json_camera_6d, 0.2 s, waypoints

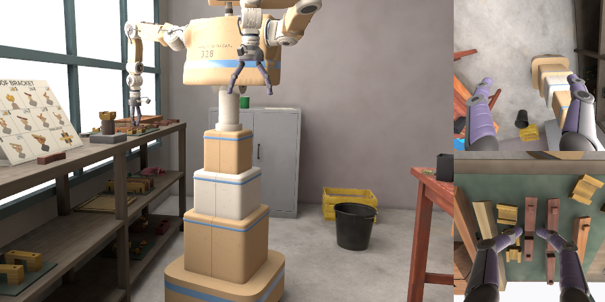R -508 -155 2122, -1 99 17, -20 16 -97, 23, tips 0 -20 146, 0 20 147. L 77 -206 1289, -1 99 17, -90 -9 43, 126, tips 0 75 146, 0 -74 147. Base. Camera 1078, 1 -99 -17
{"right": {"position": [-0.508, -0.155, 2.122], "rotation": [0.980, 0.040, -0.193, -0.196, 0.163, -0.967], "gripper": 0.023, "thumb": [0.000, -0.020, 0.146], "index": [0.000, 0.020, 0.147]}, "left": {"position": [0.077, -0.206, 1.289], "rotation": [-0.439, 0.145, -0.887, -0.898, -0.087, 0.431], "gripper": 0.126, "thumb": [0.000, 0.075, 0.146], "index": [0.000, -0.074, 0.147]}, "base": [0.000, 0.000, 0.000]}

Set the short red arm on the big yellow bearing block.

{"right": {"position": [-0.508, -0.144, 2.124], "rotation": [0.980, 0.041, -0.193, -0.197, 0.164, -0.967], "gripper": 0.024, "thumb": [0.000, -0.021, 0.146], "index": [0.000, 0.020, 0.147]}, "left": {"position": [0.077, -0.206, 1.289], "rotation": [-0.439, 0.144, -0.887, -0.898, -0.087, 0.431], "gripper": 0.126, "thumb": [0.000, 0.075, 0.146], "index": [0.000, -0.074, 0.147]}, "base": [0.000, 0.000, 0.000]}
